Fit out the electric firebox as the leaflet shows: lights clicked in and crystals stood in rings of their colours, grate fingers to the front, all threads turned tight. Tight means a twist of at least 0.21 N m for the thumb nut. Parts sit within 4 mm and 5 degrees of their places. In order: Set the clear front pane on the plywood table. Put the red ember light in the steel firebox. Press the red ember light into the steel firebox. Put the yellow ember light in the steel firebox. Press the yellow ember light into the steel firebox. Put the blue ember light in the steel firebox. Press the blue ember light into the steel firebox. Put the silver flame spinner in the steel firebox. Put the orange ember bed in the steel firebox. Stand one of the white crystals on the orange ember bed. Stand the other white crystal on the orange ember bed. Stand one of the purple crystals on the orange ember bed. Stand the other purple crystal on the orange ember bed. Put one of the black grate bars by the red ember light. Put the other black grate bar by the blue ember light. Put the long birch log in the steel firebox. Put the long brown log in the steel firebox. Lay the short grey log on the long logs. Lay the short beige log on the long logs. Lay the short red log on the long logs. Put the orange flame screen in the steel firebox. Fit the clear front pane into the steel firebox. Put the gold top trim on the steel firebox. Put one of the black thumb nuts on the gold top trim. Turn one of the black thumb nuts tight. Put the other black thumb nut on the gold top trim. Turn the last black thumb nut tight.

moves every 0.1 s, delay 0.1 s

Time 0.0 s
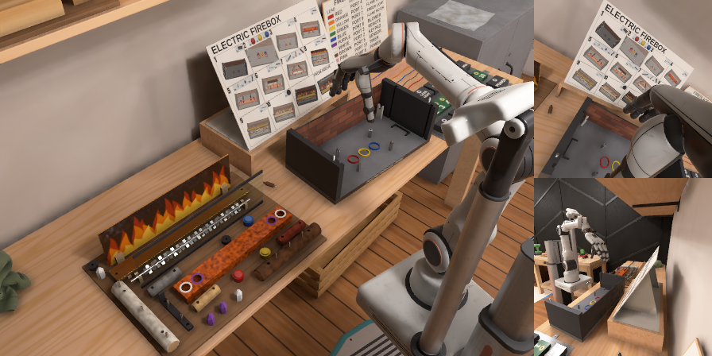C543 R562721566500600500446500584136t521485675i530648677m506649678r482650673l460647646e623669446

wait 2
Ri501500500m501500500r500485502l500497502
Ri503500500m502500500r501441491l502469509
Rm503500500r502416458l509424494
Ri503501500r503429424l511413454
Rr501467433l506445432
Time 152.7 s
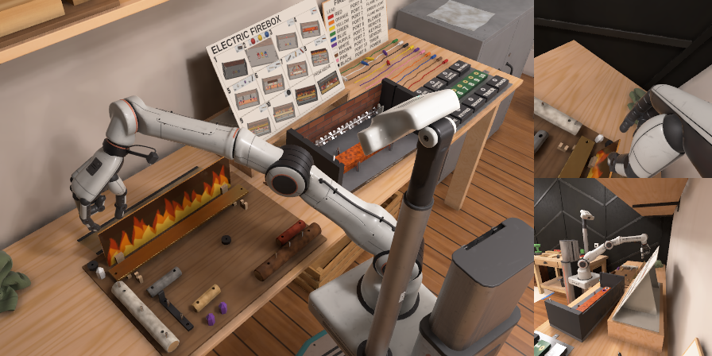C543 R394750477501600500425501434025t522534676i521599678m509562605r486557594l470555584e513705474

B496524500
B494535500
B494536500
B497524500
hold
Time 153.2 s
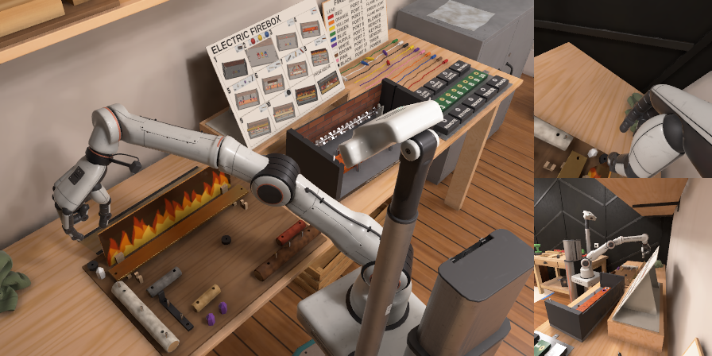C543 R384751467501600500425501434025t522534676i521599678m509562605r486557594l470555584e503705465

hold
hold
hold
hold
hold
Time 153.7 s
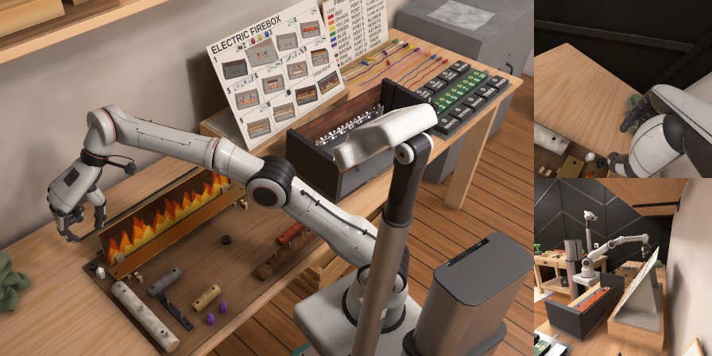C543 R383750467501600500425501434025t522534676i521599678m509562605r486557594l470555584e502705464

hold
R501512499
R501526499
R501538499
R500541499
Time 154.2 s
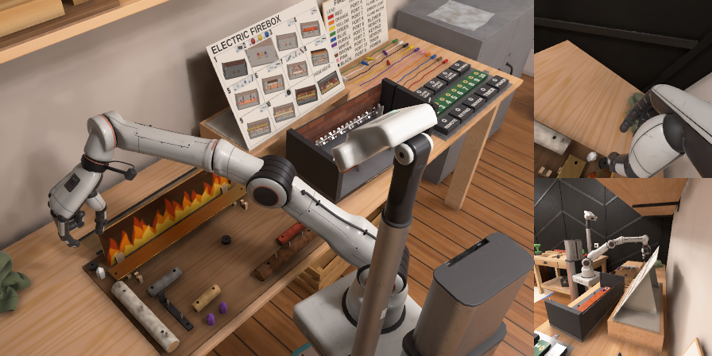C543 R383756466501600500425501434025t522534676i521599678m509562605r486557594l470555584e502704464

R500540499
R501536499
R501528499
R501521499
R501512500
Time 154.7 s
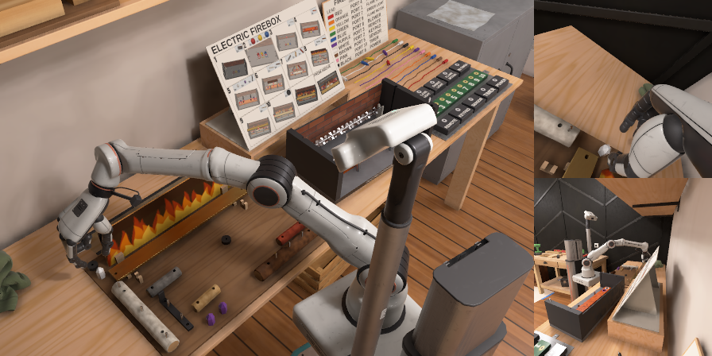C543 R383777466501600500425501434025t522534676i521599678m509562605r486557594l470555584e502704463

hold
hold
hold
R502503500t500502500i500498500
R503508500t500503500i500496500
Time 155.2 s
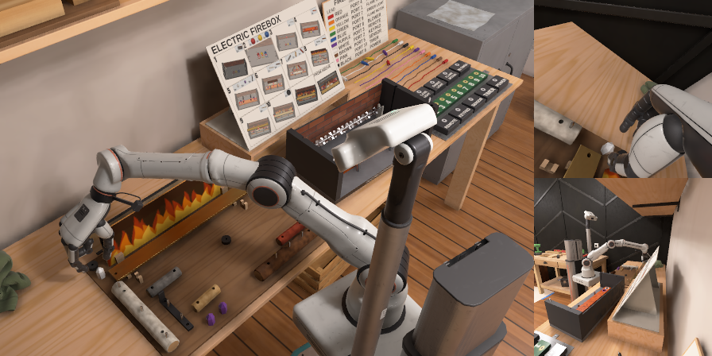C543 R382781466501600500425501434025t522535676i521599678m509562605r486557594l470555584e502704463

R503510500500499500500t499500500i500501500
R502509500t500508498i501492498m500500499r500500498l500500499
R502509500t500501500i500499500m500500501r499500500l500500501
R502510500501500500500t501508499i501492499m500500499r500500499l500500499
R502509500t501518496i502483496m500500496r500500496l500501497
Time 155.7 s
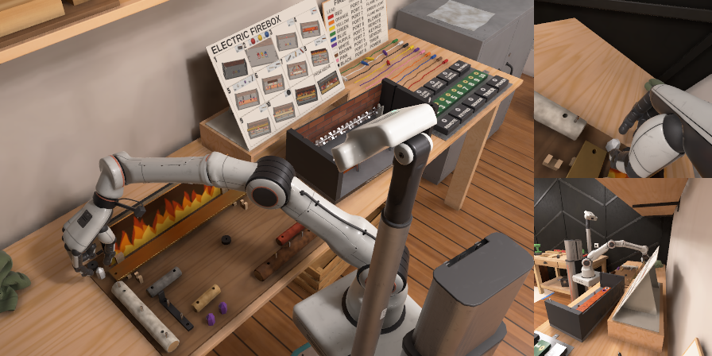C543 R383787466501600500426501433017t522540676i522595677m509562605r486557594l470555584e502705464

R501508499t500497501i499501501m500500501r500500501l501500500
R501504500r500500501l500500502
Rt499487503i498512503l500500502
Rt499495501i499504501l500500501
Rt500499500i500501500
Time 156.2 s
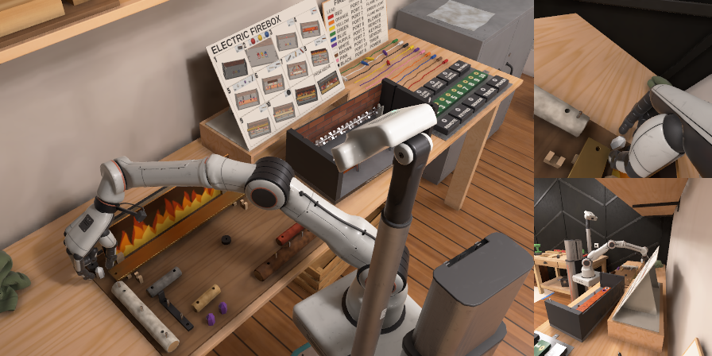C543 R383790467501600501426501433020t521537677i521596678m509562606r486557594l469556584e501706464

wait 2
Rt500506500i500494500
hold
Ri500494500
Rt500504500i500493500
Rt500504500i500494500
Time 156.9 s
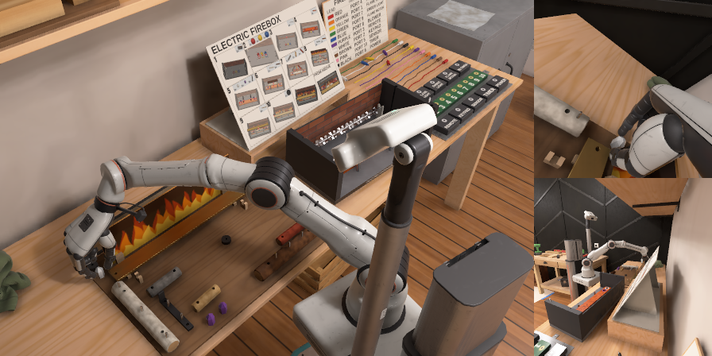C543 R383790467501600501426501433011t521543677i522590678m509562606r486557594l470556585e501706464

Rt500504500i501493500
Rt500505500i501493500
Rt500502499i501496499m500500499
Rt500506498i501494497m500500496r500500497l501500497
Rm500499495r500500496
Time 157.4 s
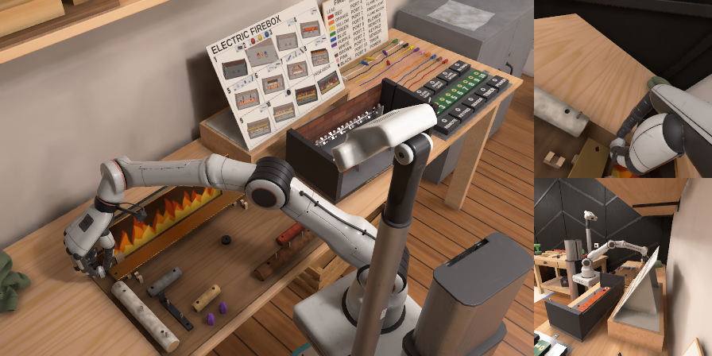C543 R383790466501600501426501433006t521545677i523583679m509562605r486557594l470556585e501706464

R501496500t501509498i501493498m500500495r500500496l501501496
R501489500m500500495r500500496l501501496
R501481500i501492498m500500495r500500496
R501475500i501491498m500500496r500500496l500501497
R502467499m500500496r500501496l500501497
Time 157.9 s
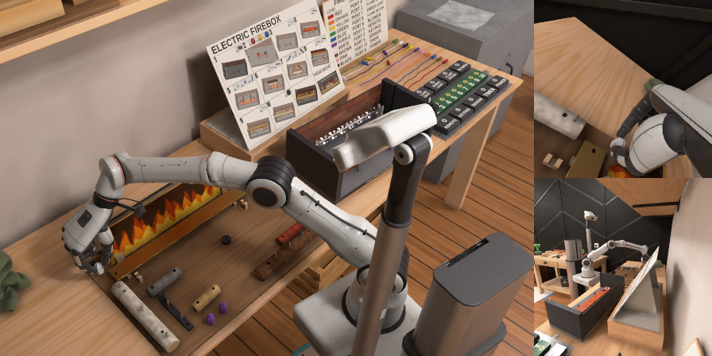C543 R383784467501600501426501433004t522547677i523583678m509562597r486557587l470557579e502705464

R501456499m500500496r500501496l500501497
R502448500t501509498i501491497m500500496r499501496l500501497
R504446501t501510498i501490497m500501496r499501497l500501497
R509447504500502500500t501511497i501489496r499502498
R515449508500504499500t502512497i502489497m500501497r500502498l500501498
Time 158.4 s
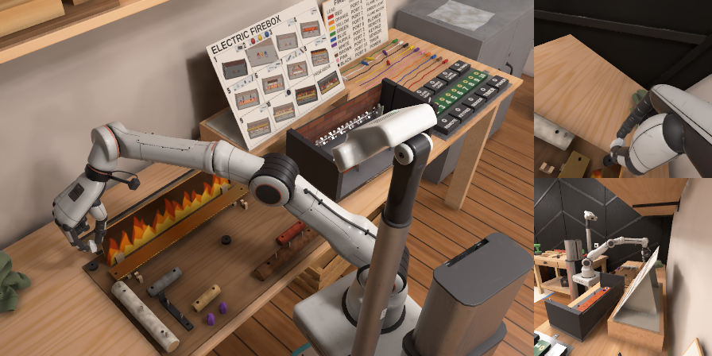C543 R384759467500600501426501433005t521547677i522582679m510563591r486558581l469559574e504702463

R524453513500506499500m500501498
R532462518499508500500t501511497r500502498
R539471522500509500500
R544481524500510499500
R546489525500511499500
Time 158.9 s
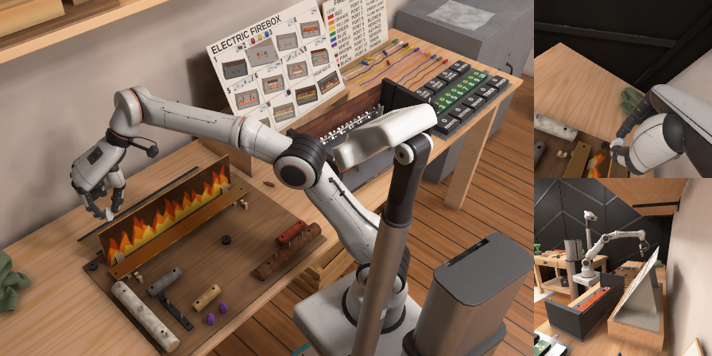C543 R399739476500600501417500445005t522547677i523583679m510564589r486561579l469559572e518688463

R547494527500512499500
R547497527500511499500
R548499527500511499500
R548499528501512499500
R548498528501512499500
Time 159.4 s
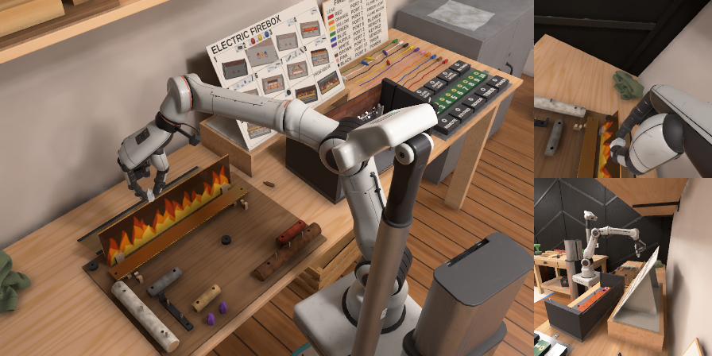C543 R425737491500600500406500465005t522547677i523583679m510564589r486561579l469559572e542674459

R546498526501511498500
R547499527500511498500
R547499528500511499500
R548498528501511499500
R547498527501512498500
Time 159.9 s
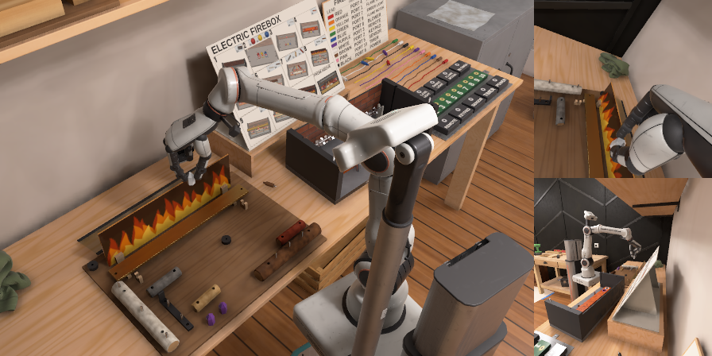C543 R450737506499600500401499486005t522547677i523583679m510564589r486561579l469559572e561669452

R546499527501512498500
R547499528500511498500
R547498528500511498500
R547499528501512498500t502511497
R547499528501512499500
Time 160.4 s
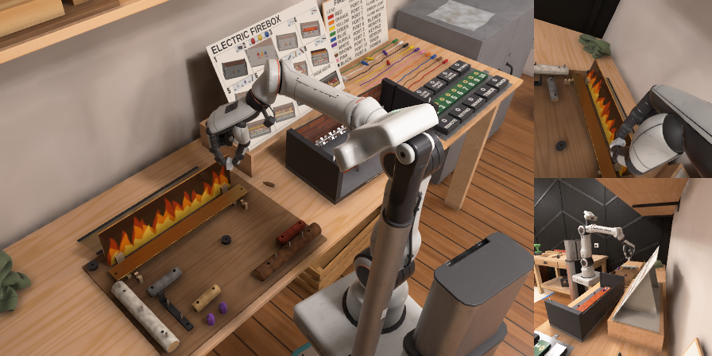C543 R478736523500600500401500511005t522547677i523583679m510564589r486561579l469559572e573668442

R547498528500511499500
R546499528500511498500
R547499529501512498500
R547499528501512498500
R546499527500511498500
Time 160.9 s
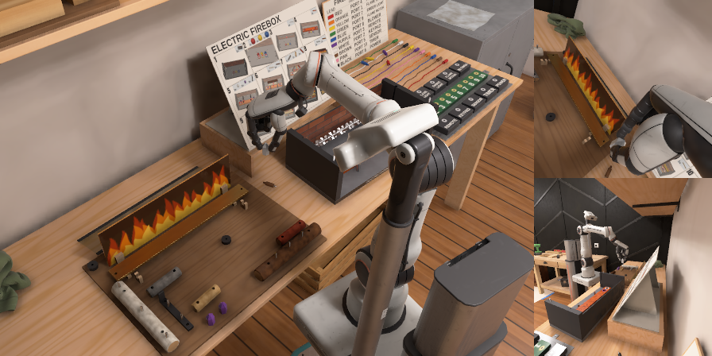C543 R500736537499600500405499531005t522547677i523583679m510564589r486561579l469559572e574668437

R546499528500511498500
R546499528500511498500
R547499529501512498500
R546502528501512499500
R545507527500511499500
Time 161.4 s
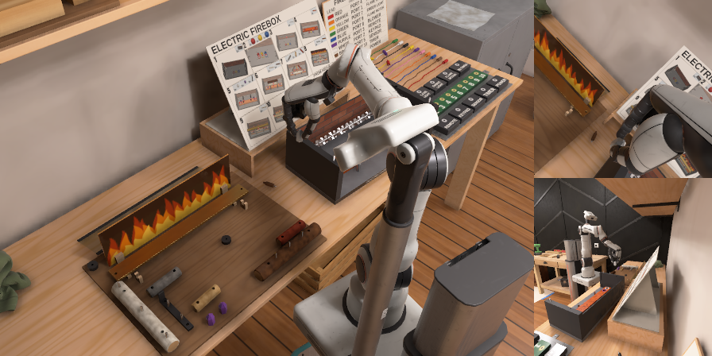C543 R525736552500600499414500551005t522547677i523583679m510564589r486561579l469559572e573668438

R543516527500511498500
R538526524501510498500
R532536520501508498500
R524544514501506499500
R515549509501504499500
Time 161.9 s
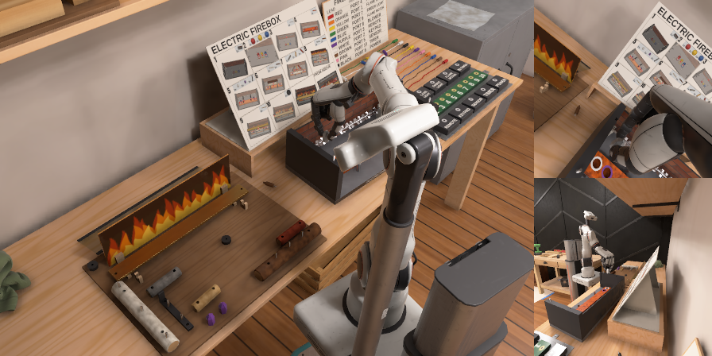C543 R546749564500600499425501566005t522547677i523583679m510564589r486561579l469559572e571668445

R508549505
R503543502
R501536500501500499500
R500527500
R499523500
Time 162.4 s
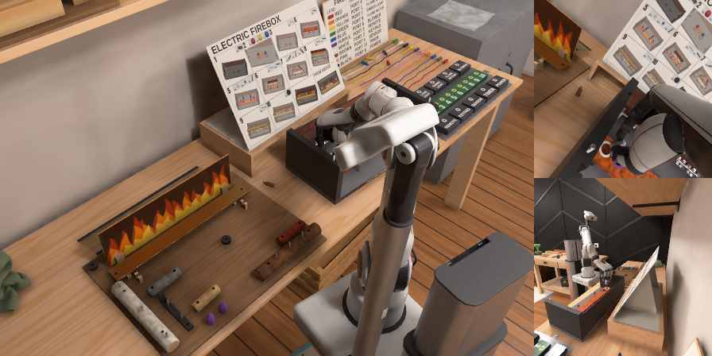C543 R549772566501600499426501568005t522547677i523583679m510564589r486561579l469559572e572668452

R499516500
R500508499
hold
hold
hold
hold
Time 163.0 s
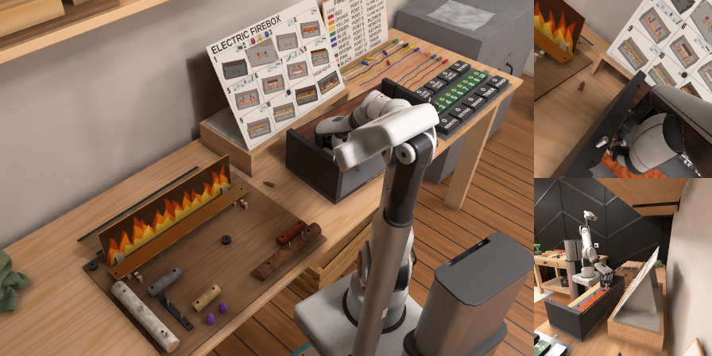C543 R549778566501600500426501568005t522547677i523583679m510564589r486561579l469559572e572669455

hold
R499500499
hold
R499500500
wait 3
R501500500500498501500
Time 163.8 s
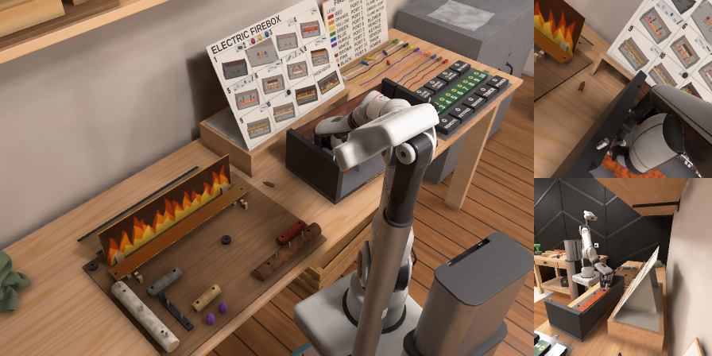C543 R549778566501600500426501568005t522547677i523583679m510564589r486561579l469559572e572669455

R501502500500497502500
R500502500500497502500
R500502500500496502500
R501503500
R500504500
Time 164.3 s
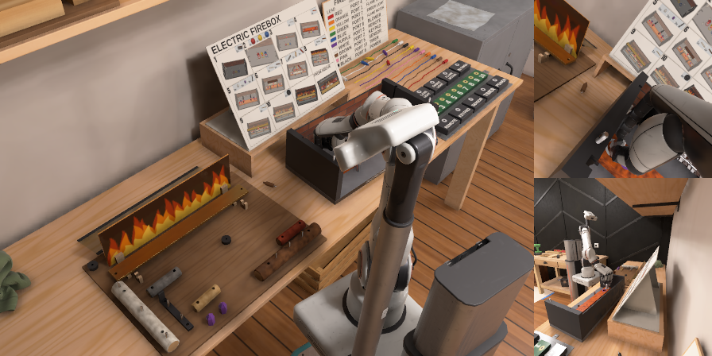C543 R549779566498600500423499563005t522547677i523583679m510564589r486561579l469559572e572669458

R500504499
R500503499
R500503499
R500503500
R500504500
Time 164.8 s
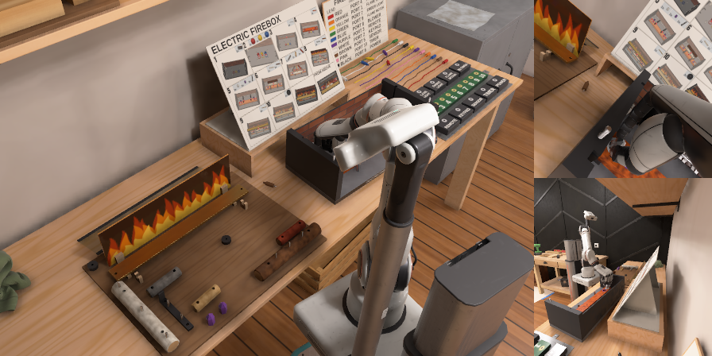C543 R548781566498600499422499563005t522547677i523583679m510564589r486561579l469559572e572669459

R501503499
R501502499
R500502500
R500502500
R500502499
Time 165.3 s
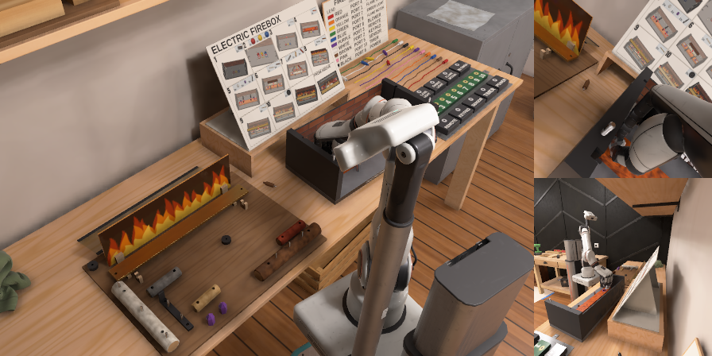C543 R549783566498600499422499563005t522547677i523583679m510564589r486561579l469559572e573669460

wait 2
R500500500
hold
R500500499
hold
Rt502509498i501490497
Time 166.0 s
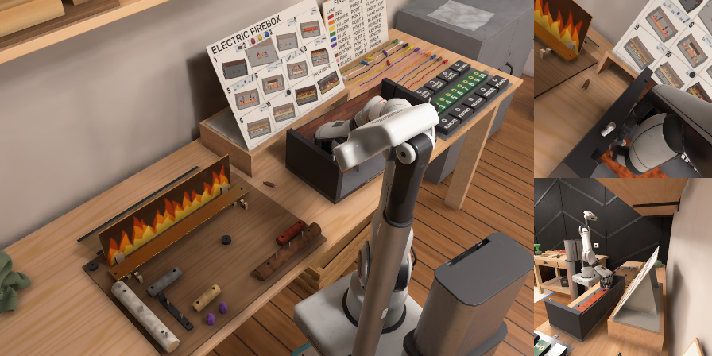C543 R548783566498600499422499563005t522547677i523583679m510564589r486561579l469559572e572669460

Rt501504499i501496499
Rt500499500i500501500
hold
Rt500498500i500502500
Rt500498500i500502500
Rt500496500i499505500m500500501r500500501l500500501
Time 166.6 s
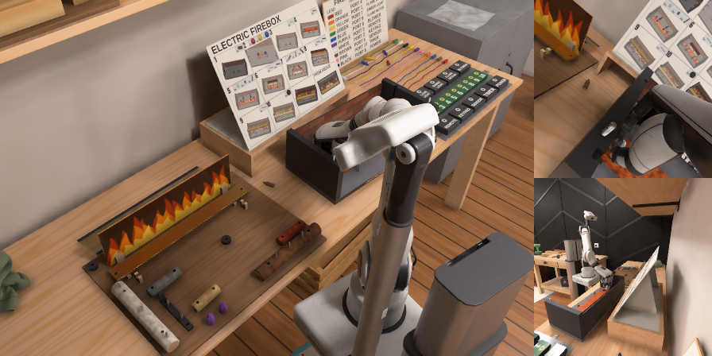C543 R548783566498600499422499563008t522545677i523585679m510564589r486561579l469559572e572669460

Rt499491500i498511499m500500503r500499502l500499502
Rt499489500i498513499m499498510r500497509l501497507
Rt499492499m499499506r500498506l501498505
Rt500497500i500504500m499499510r500496506l501498507
Rm500500508r500498505l501499506
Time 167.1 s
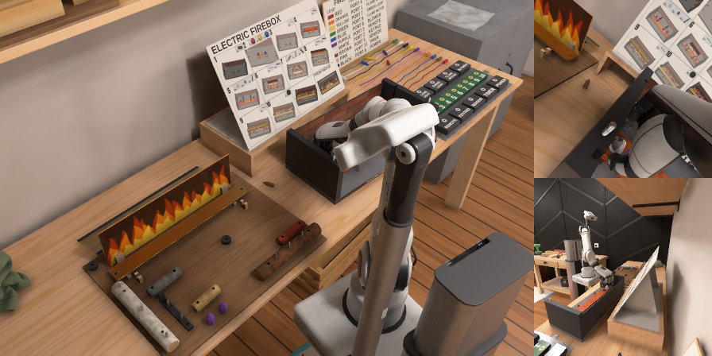C543 R548783566498600499422499563026t521534676i521599678m509562597r486558587l469557578e572669460

hold
R500494500r500500503
R500486500r500501502l500500501
R501475499m500500501r500501502
R500465499
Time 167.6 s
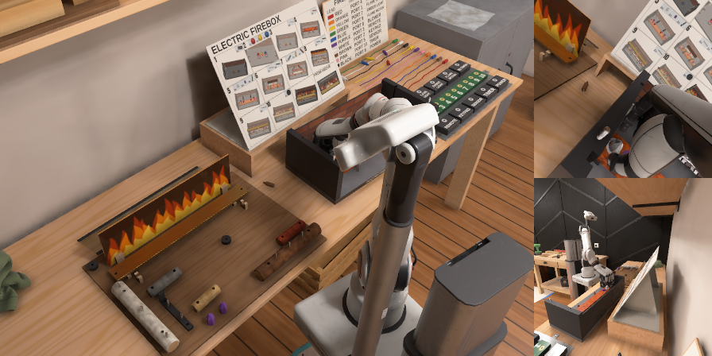C543 R548779567498600500422499563026t521534677i522599678m509562605r486556592l470556584e572669459

R499455499
R498450499
R492448498
R485449497499502500500
R474456494499503499500
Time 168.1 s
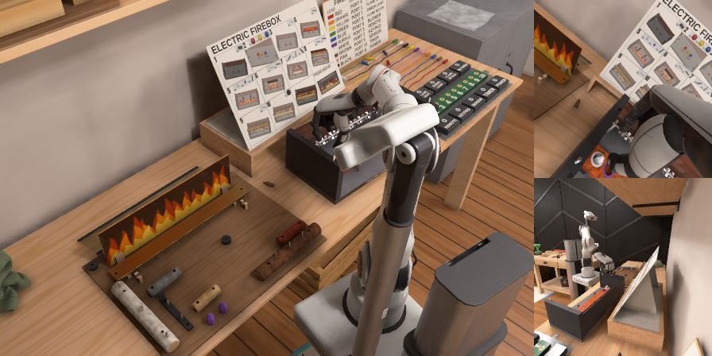C543 R546754566498600500423498564025t521534677i522599678m509562605r486557593l469556584e572668449

R462465492500504499500
R454481491500505500500
R450493489500505500500
R449503486500506500500
R449507483500506500500
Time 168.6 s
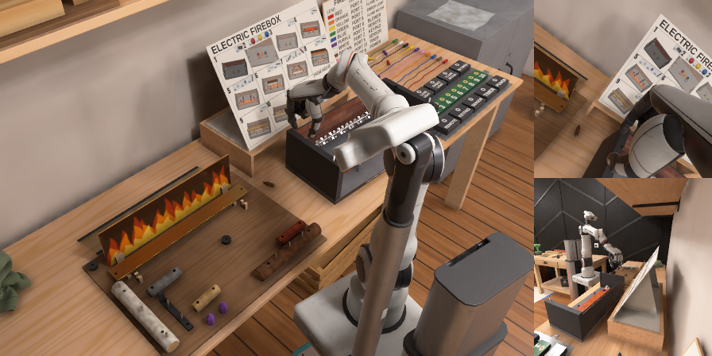C543 R524742561500600500429500571025t521534677i522599678m509562605r486557593l469556584e572668442

R451509478500506501500
R454509474500506501500
R458509469501506501500
R460510465501506501500
R464509461500506501500
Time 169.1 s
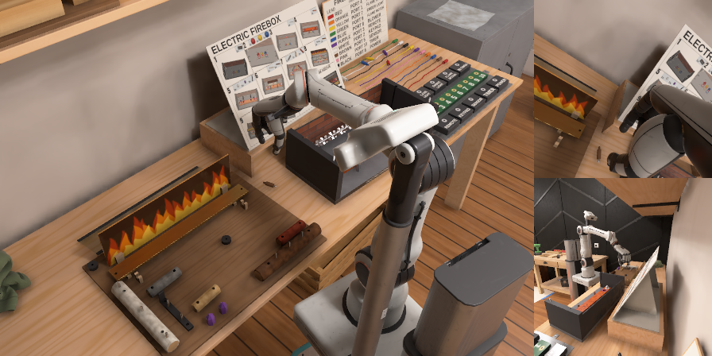C543 R499747548501600500438501579025t521534677i522599678m509562605r486557593l469556584e575668438

R466509458499507501500
R470509457500507501500
R472510455499506501500
R476509455499505501500
R477508453499506501500
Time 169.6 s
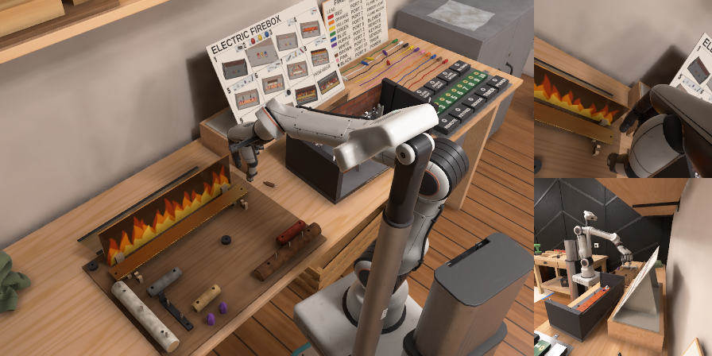C543 R481752524500600500449500586025t521534677i522599678m509562605r486557593l469556584e582669435

R480508450498506501500
R483508450498505501500
R487508450497505502500
R490508448497505502500
R493508448497505502500
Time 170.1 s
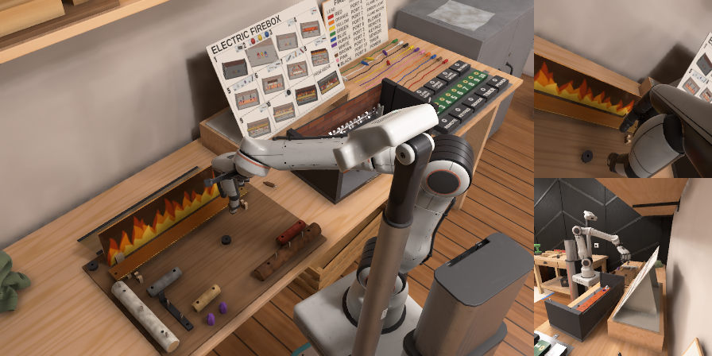C543 R472756497497600500458499591025t521534677i522599678m509562605r486557593l469556584e588670438

R496508448497505502500
R498508446496504502500
R500507448496504502500
R502508447496504502500
R502510448497504502500
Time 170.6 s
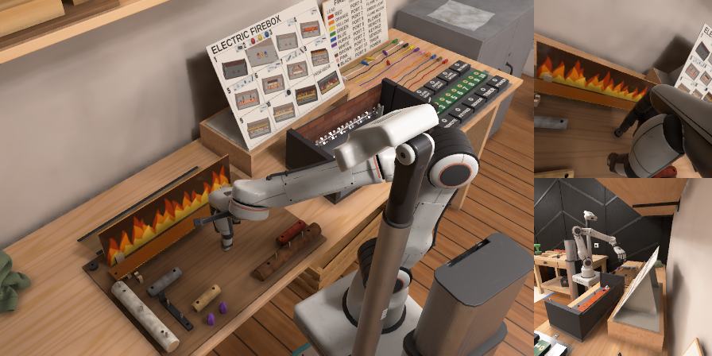C543 R470760468492600499467498594025t521534677i522599678m509562605r486557593l469556584e590670445

R502515448497504502500
R501520451496503502500
R501526459496503501500
R502532469497502500500
R502532481497501500500
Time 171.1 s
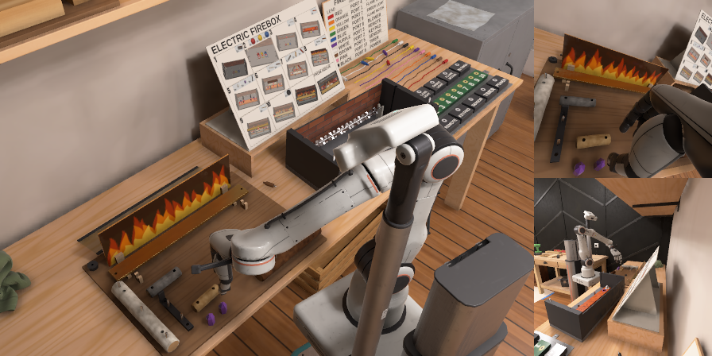C543 R470770442486599498474498596025t521534677i522599678m509562605r486557593l469556584e582669448

R502528492
R502518499
R501507501
hold
hold
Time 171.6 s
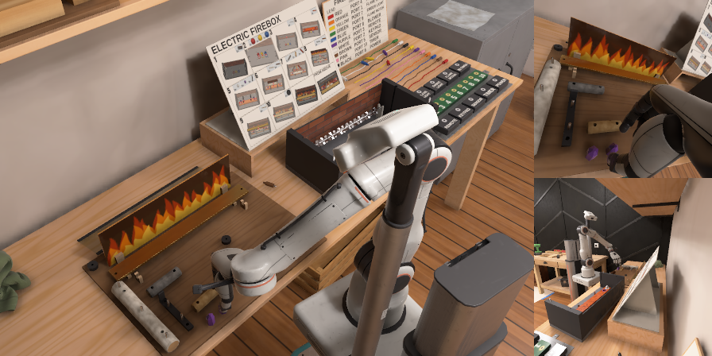C543 R470781438486599496474500597025t521534677i522599678m509562605r486557593l469556584e576668446

hold
hold
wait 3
R502504502t500502500i500499500
R502509502t501509498i501491498m500500499r500500499l501500499
R502511501t500503500i500497500m499500500r500500501l501500501
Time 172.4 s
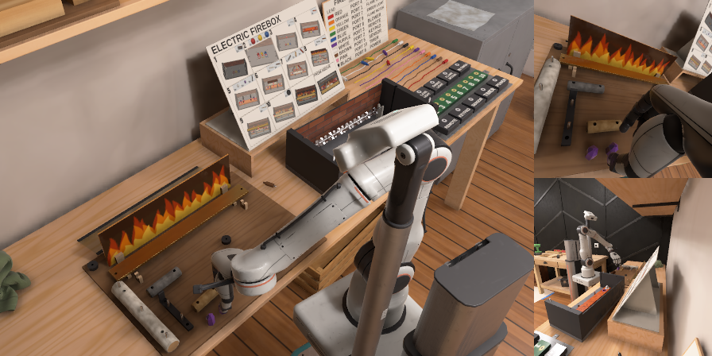C543 R470782439487599496474501597024t521535677i522599678m509562605r486557593l469556584e576668446

R502510501t500508498i500492498m500500499r500500499l501500500
R501510501t501515496i502486496m500500496r500501496l500500497
R501510501t499498500i499501500m500500501r500500501l500499500
R501510501l500500501
R501509501t499489503i498510503
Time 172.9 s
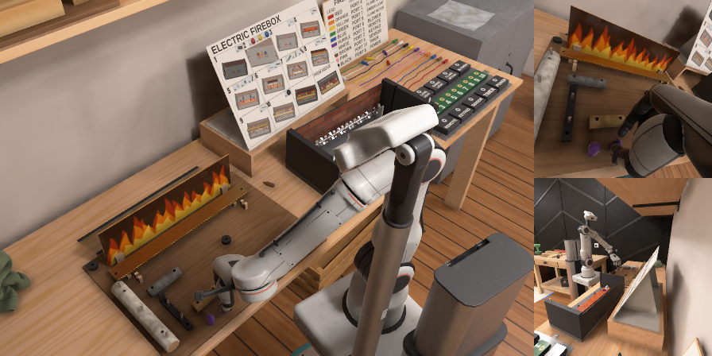C543 R471788439487599496474501597009t522545675i523589676m509562604r486557592l470555583e572668444

R501505501
R501501500
hold
hold
Rt500504500i500497500
Rt500507500i500495500
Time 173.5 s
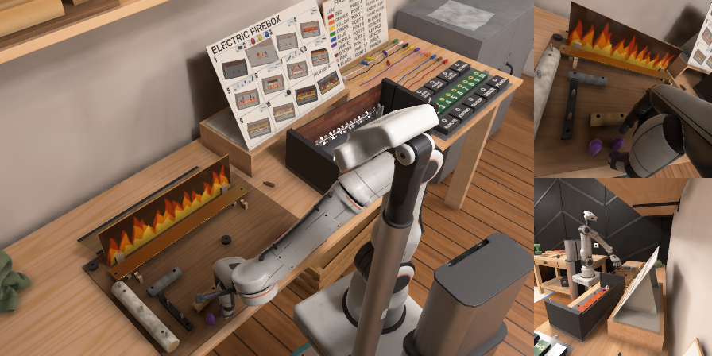C543 R471790439486599496474501597020t521537677i522595678m509562606r486557594l470556584e571668444

Ri500495500
Rt500505500i500494500
Rt500505500i500494500
Ri500494500
Rt500505500i501494500
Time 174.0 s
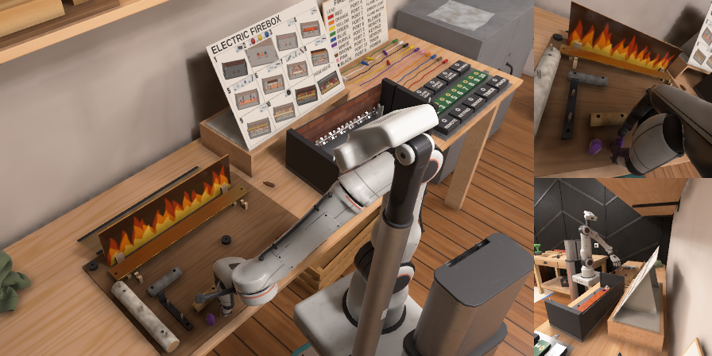C543 R471790439487599496474501597007t521546677i522587678m509562605r486557594l470556584e571668444

Rt500505500i500497500
Rt500503499i500496499m500500499r500500499
Rt501507497i501493497m500500496r500500496l500500497
R501499501t501510496i502489496m500499495l501500496
R501493501m500500495r500500496l501501496
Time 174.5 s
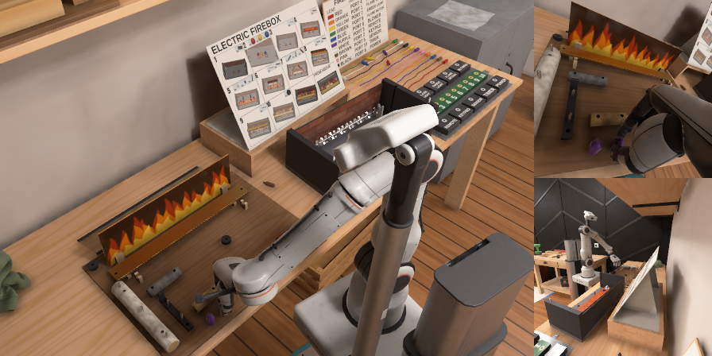C543 R471790439487599496474501597004t521548677i522584678m509562603r486557592l470556583e571668444

R501486501m500500495r500500496l501501496
R501480503m500500496r500500496
R502475507m500500496r499500496l500501497
R505468517501500499500m500500496r499501496l500501497
R507463527501500498500
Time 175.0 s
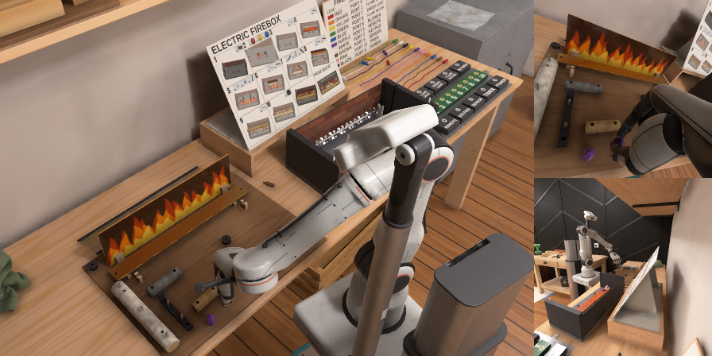C543 R471780441487599496474501596003t521548676i523584678m509562596r486557586l470557577e577668446

R510467537501501497500m500500496r500501496l500501497
R512476543501501497500m500500496l500501497
R514483548501501496500
R515487551502501496500m500501497r500502498l500501498
R516490552503501497500
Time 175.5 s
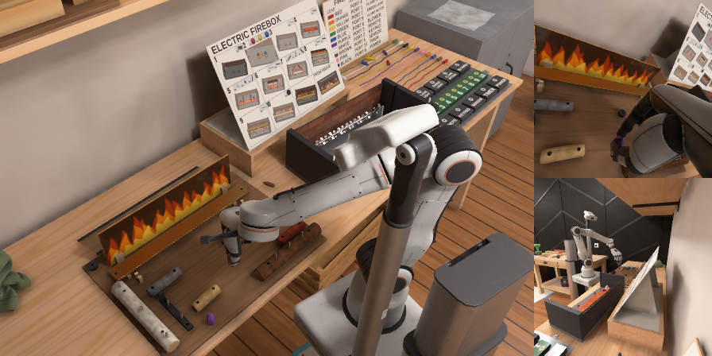C543 R477766463493600496475502597003t521548676i523584678m509562591r486558581l469559573e592670447

R516492550503501497500
R518492551502502497500m500501499r499502499
R520492549502502497500
R522491549503501498500
R523491547503501498500
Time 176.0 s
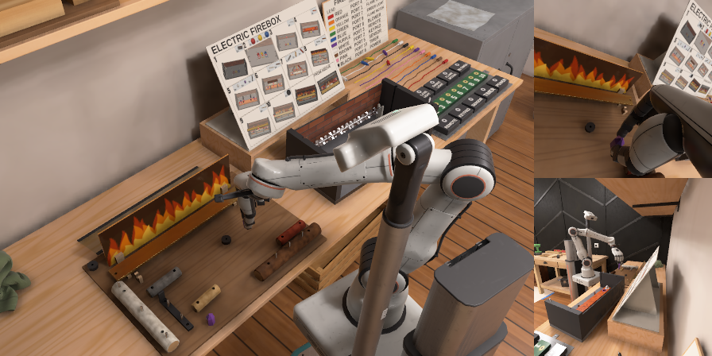C543 R487761490498600497476502597004t521548676i523584678m509564589r486561579l469560572e598672439

R524491547
R525491546
R528491546
R529491545502502499500
R530491545
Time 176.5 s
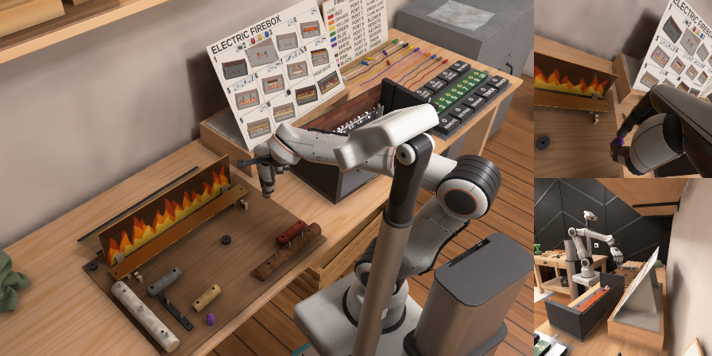C543 R500756515499600498477502597004t521548676i523584678m509564589r485561579l469560572e597673427

R530491545
R532490544502501500500
R533491542502501501500
R535491541502501501500
R536491539502502501500
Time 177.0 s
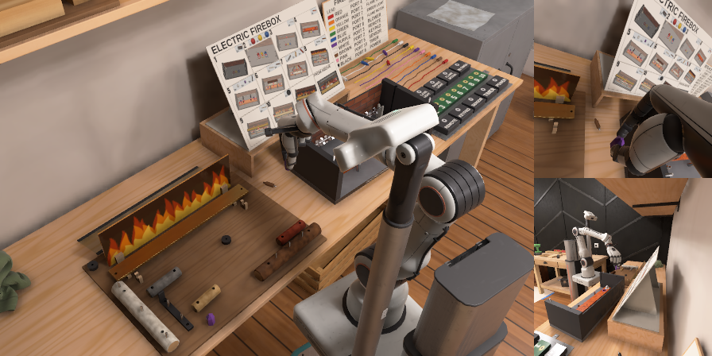C543 R517751539498600498478502597004t521548676i523584678m509564589r485561579l469560572e586672423

R538491538501502502500
R539491536501501502500
R542491536501501503500
R544492533500502503500
R544499531500502503500
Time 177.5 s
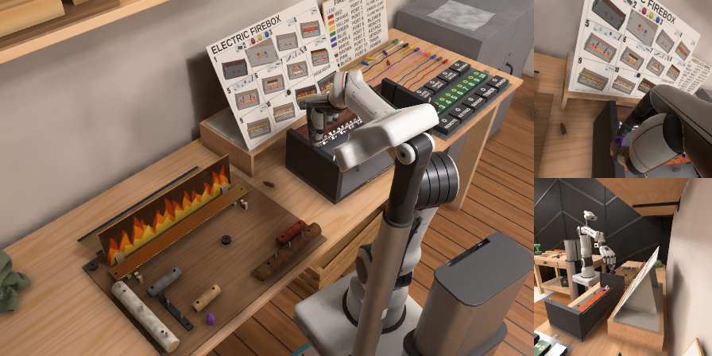C543 R538746559493600497479501598004t521548676i523584678m509564589r485561579l469560572e575669428

R542509530500501504500
R537525525500501503500
R528538519501501502500
R517545512501501501500
R510546506
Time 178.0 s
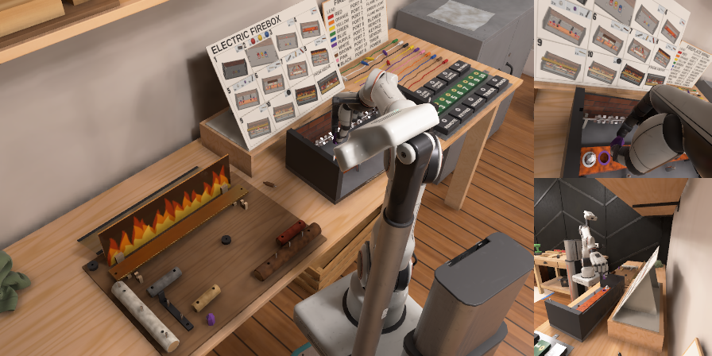C543 R556758573487599496480501598004t521548676i523584678m509564589r485561579l469560572e571668443

R504538501t502510497
R501530499
R500524499
R499521499
R499512499
